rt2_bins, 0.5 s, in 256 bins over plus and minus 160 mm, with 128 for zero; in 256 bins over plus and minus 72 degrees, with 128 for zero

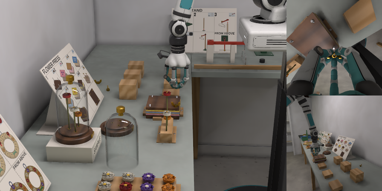R 436 83 109, 0 0 -100, -100 1 0, 10, tips 0 -16 145, 16 -5 146, 7 10 144, -6 8 143, -12 -4 144. Base. Camera 410 1856 730, 9 -93 -35, -100 -9 -1

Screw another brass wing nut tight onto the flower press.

0 128 128 123 128 128 129 255 128 128 128 127 129 127 129 129 129 128 128 128 127 128 129 128 128 128
